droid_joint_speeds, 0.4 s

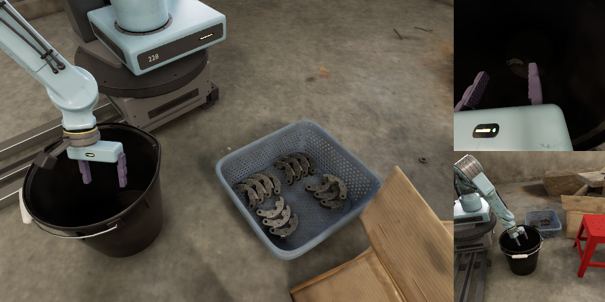R joints 71 62 29 127 -160 42 -58, 377 -342 227, 31 -32 -90, -71 -70 0, 72. Torso joints 20. Camera 840 -323 743, -49 40 -77, 63 77 0

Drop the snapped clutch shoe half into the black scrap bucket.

[0.03, -0.55, 0.06, 0.24, 0.37, -0.32, 0.02, 0.00, 0.000]
